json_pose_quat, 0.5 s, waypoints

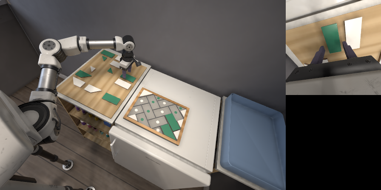R 779 59 899, 0 0 -100, -96 -26 0, 58. Base. Camera 302 -382 1537, 52 31 -80, 65 -75 13
{"arm": {"position": [0.779, 0.059, 0.899], "rotation": [0.002, 0.795, -0.607, -0.001], "gripper": 0.058}, "base": [0.000, 0.000, 0.000]}

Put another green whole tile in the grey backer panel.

{"arm": {"position": [0.779, 0.058, 0.877]}}
